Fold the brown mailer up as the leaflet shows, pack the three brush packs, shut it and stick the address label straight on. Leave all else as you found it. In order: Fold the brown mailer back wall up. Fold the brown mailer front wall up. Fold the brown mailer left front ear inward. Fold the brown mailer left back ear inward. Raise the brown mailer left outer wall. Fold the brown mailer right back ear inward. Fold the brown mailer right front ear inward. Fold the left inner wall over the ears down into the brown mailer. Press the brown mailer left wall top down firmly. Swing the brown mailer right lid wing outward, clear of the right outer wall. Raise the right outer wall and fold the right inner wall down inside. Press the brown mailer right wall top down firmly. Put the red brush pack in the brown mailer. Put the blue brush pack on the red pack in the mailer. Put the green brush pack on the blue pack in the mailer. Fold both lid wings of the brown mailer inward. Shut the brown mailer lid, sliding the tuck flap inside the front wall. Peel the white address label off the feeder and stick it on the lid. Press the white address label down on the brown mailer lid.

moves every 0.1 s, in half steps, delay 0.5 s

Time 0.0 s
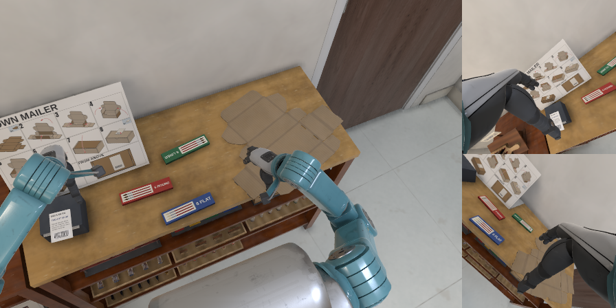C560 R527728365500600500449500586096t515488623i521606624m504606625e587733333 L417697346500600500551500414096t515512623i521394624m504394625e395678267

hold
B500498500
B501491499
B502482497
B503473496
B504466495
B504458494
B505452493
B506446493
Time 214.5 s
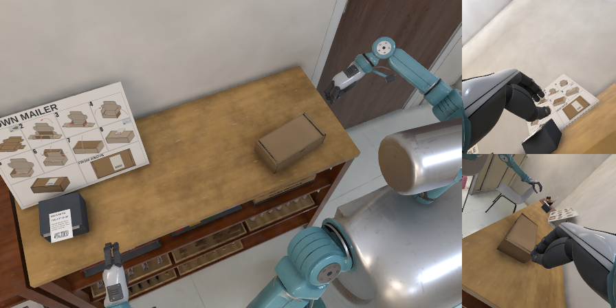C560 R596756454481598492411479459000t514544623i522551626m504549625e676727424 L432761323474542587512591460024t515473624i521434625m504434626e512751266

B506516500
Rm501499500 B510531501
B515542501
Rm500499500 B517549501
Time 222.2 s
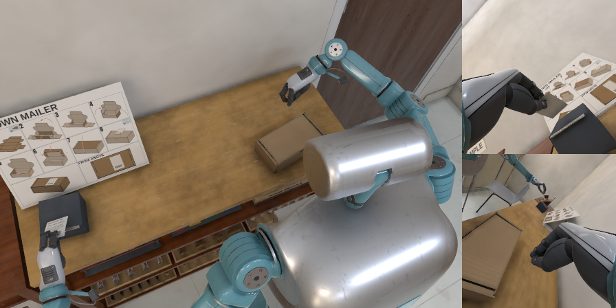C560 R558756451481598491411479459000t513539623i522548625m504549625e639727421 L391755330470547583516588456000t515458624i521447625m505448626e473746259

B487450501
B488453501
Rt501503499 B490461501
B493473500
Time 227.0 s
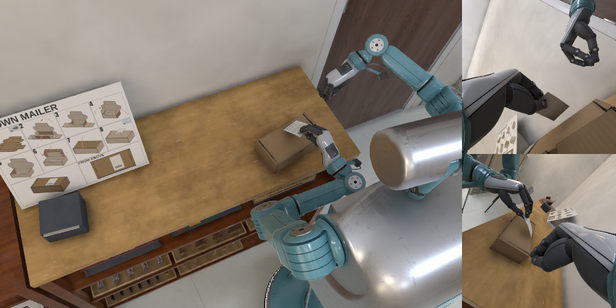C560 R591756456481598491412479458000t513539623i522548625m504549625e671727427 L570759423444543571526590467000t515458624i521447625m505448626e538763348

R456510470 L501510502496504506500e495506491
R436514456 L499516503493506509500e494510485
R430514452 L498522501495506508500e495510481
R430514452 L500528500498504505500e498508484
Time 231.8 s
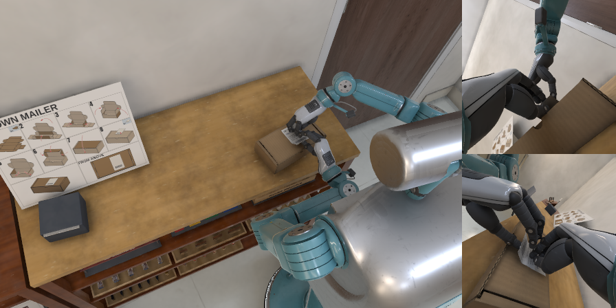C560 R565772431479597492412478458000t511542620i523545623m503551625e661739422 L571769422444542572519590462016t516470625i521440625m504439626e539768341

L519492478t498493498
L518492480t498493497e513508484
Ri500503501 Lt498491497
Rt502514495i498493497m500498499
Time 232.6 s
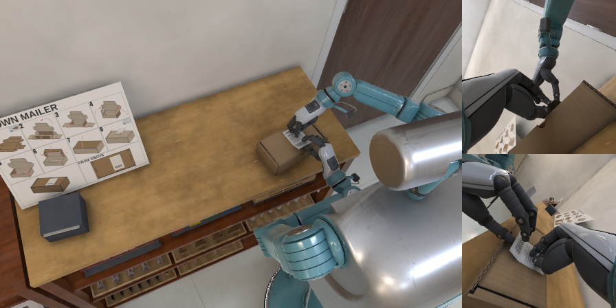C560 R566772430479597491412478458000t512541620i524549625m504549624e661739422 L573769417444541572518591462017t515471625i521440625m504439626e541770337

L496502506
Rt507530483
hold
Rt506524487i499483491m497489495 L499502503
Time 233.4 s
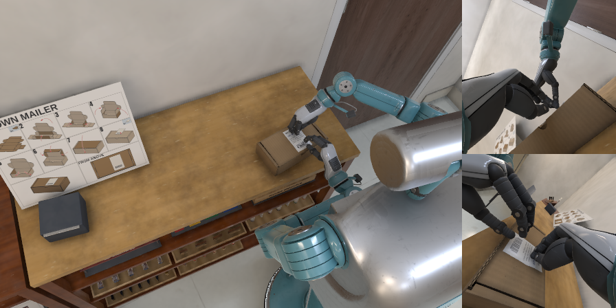C560 R566772431479597493412478458000t513548620i521546623m508551624e661739422 L574768417445542572518591462012t515467624i521440625m504439626e541770337

R512498487499504496500t502493501 L456478470501512497500t500513500i500487500m500487500
R514490480m500501502 L455482461502522495500
R514484475499502498500t501496501 L454488458504530494500
R516484475t501505498i499496499m501498498 L448490458504532494500e390468452
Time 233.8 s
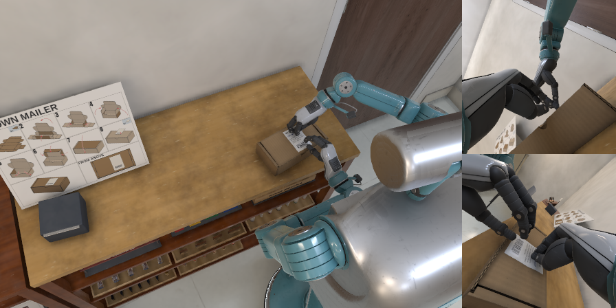C560 R566772430479598492412478458000t513548620i523545624m503551624e661739422 L574768416445542572518591462014t515468624i521439625m504438625e540770336

R517494472t503521491i497486494m501492495 L441490456504530494500e387456451
R517506476t505533482i497477488m502487492 L432488457502526495500e391444443
R513518482t505528484i495482490m502489494 L423486456501522497500e396432435
R508528488t503515491i497490495m501493496 L415482456502518499500e401418431
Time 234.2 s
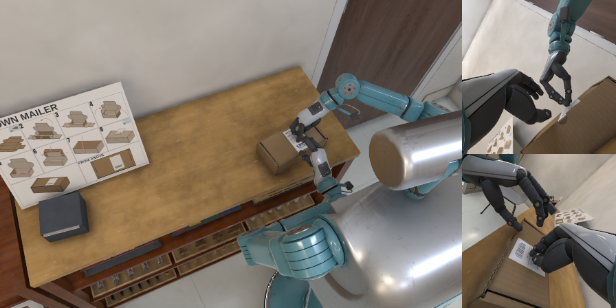C560 R569770427481598492411479460000t514542621i524550626m503552627e665738423 L565764409458543580516590460039t515480624i521426625m504426625e523769328

R503526492t501507495i502493497m499495497 L406480457500514500500
R501514497t501500499i504497499m499497499 L405480459500514500500
R498500507t501493501i505503501m500500501 L426486468500512500500
R492480518t498488504i501508503m500502503 L465494486
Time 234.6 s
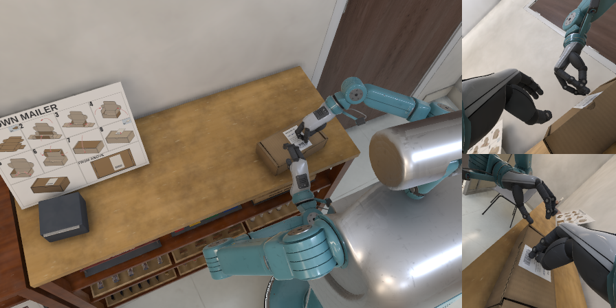C560 R572771422481598492410480460000t514553617i521545623m505549625e670739421 L551761400477542587511591459040t515481624i521426625m504426625e499757316

R481472533m500502502
R470480546t498490503 L500500500
R467496549
R471508543
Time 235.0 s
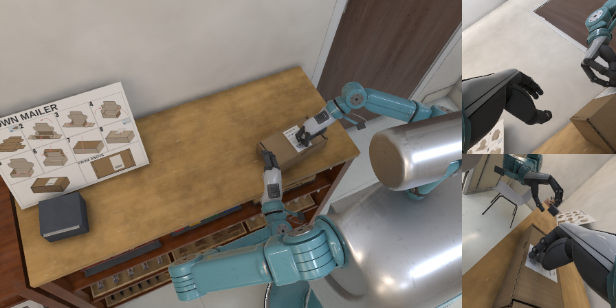C560 R572773421481598492411479460000t514552616i525544623m503548624e670740421 L533757391486542590506591458040t515481624i521426625m504426625e483736300

R480520531500502500500i501503501
R487530518
R494528507m500502500
R501520504i499499500
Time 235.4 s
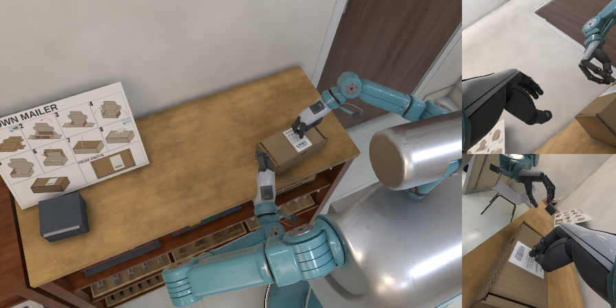C560 R567769430481598492411479460000t514549616i525549625m503548625e662737423 L532756390486542590506591458040t515481624i521426625m504426625e482735299

R504502505i498498500
R504472505
R516450509501502497500i498498499m500501501
R538446515502504495500t500513495i498490496m501495498
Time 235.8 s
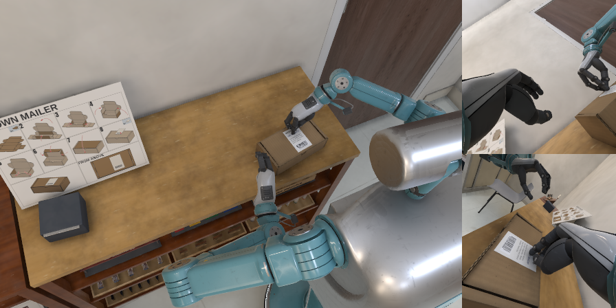C560 R563772434480598492411479461000t514543619i526552626m504548624e658738423 L532756390486542590506591458040t515481624i521426625m504426625e482735299

R563462525503508490500t499488502i499503501m501501501e550468513 L500500500
R583478532504512488500t499491502e565468507
R593486537503512486500
R596486538503512486500t500495501i500502501
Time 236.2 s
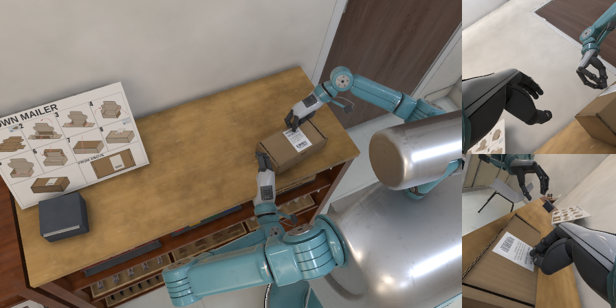C560 R565767435481598492410480461000t513542619i523549625m503550625e659736424 L532756390486542590506591458040t515481624i521426625m504426625e482735299

R597488540504512483500t501498501
R597488540504512483500t502499502i499500500
R576490531504510488500i499500500
R535494514t502503500i499495498m500498498
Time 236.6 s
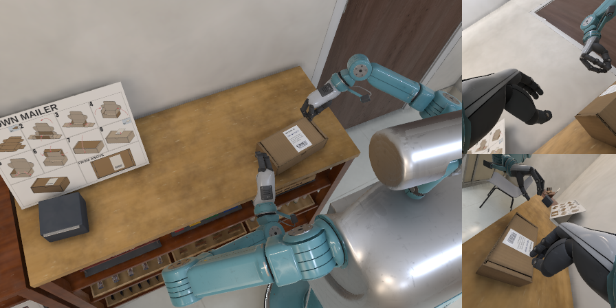C560 R581761442489599496406488468002t511534621i522551626m504551626e672730426 L532756391486542590506591458040t515481624i521426625m504426625e482735299

R508500503t503519493i498485493m500492495
Rt505532485i497477487m501488492
Rt505532483i496479487m501489493
Rt504522489i497486492m501493496
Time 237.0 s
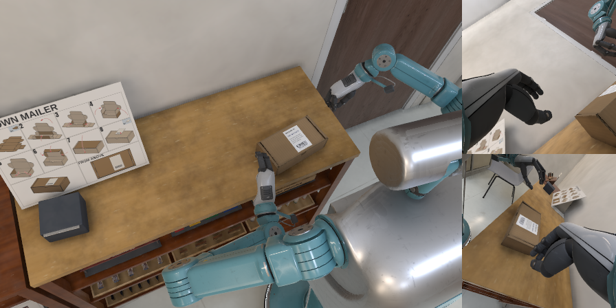C560 R601758450499600500403499476004t513532622i522551626m504551626e684725424 L532756390486542590506591458040t515481624i521426625m504426625e482735299

Rt504513494i499490495m502496499
R497500499t503505498i500495498m501498500 L501500497
Rt502498500i502500500m500500501
Rt502491502i503504502m499503501 L501498497
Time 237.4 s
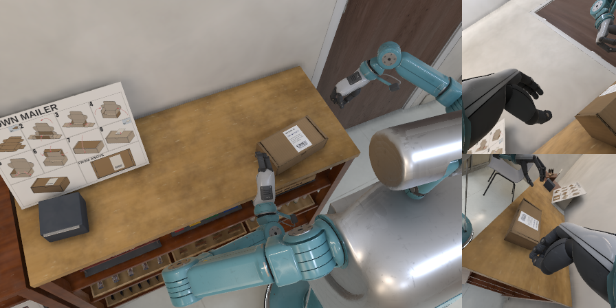C560 R602758450500600500403500476000t513542619i522543623m503546622e685725424 L532756390486542590506591458040t515481624i521426625m504426625e482735299

Rt501491502i501505502
hold
Rt501503499i500497498m500499499
Rt501503500i499499500m501501500
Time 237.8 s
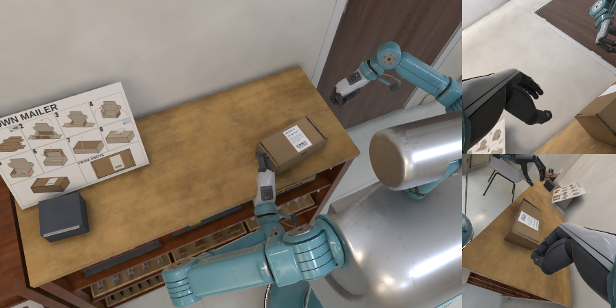C560 R602758450500600500403500476000t512542620i522545624m504548624e685725424 L532756390486542590506591458040t515481624i521426625m504426625e482735299

Rt501498501i500512502m500509500
Rt500491502i501521502m500516501
Rt500491502i501519502m500515501
Rt500494502i500514500
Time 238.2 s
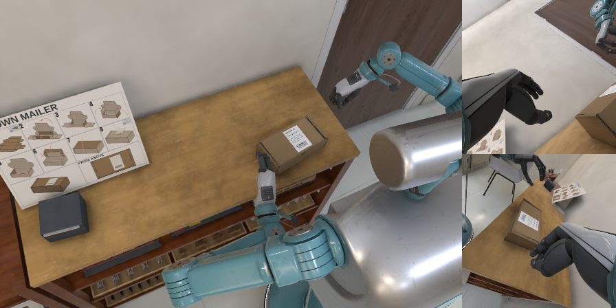C560 R602758450500600500403500476000t513534621i522548625m503550625e685725424 L532756390486542590506591458040t515481624i521426625m504426625e482735299

Rt501497501i499505499
Rt501499501
Rt501501501
Rm500499499
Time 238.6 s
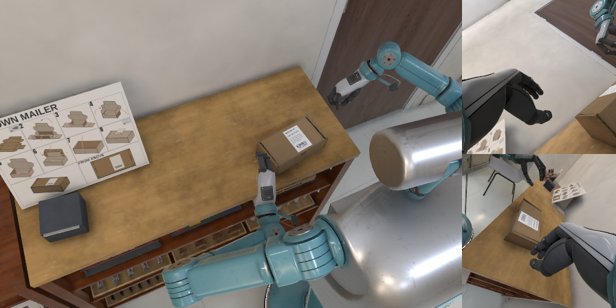C560 R602758450500600500403500476018t514529623i522562627m503563625e685725424 L532756390486542590506591458040t515481624i521426625m504426625e482735299

hold
hold
hold
hold
hold
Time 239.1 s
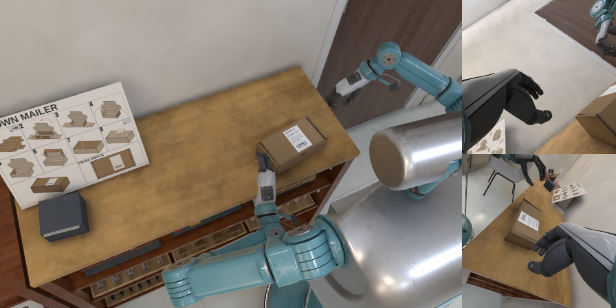C560 R602758450500600500403500476025t514526624i521567626m504567626e685725424 L532756390486542590506591458040t515481624i521426625m504426625e482735299

hold
hold
hold
hold
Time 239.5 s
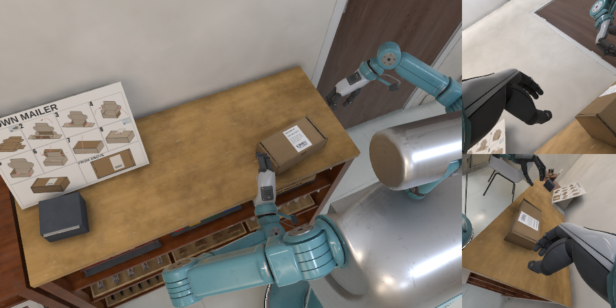C560 R602758450500600500403500476023t515528625i521567626m504566625e685725424 L532756390486542590506591458040t515481624i521426625m504426625e482735299

hold
hold
hold
hold
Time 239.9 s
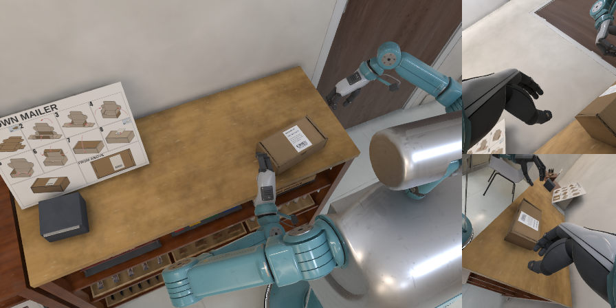C560 R602758450500600500403500476023t515528625i521567626m504566625e685725424 L532756390486542590506591458040t515481624i521426625m504426625e482735299

done
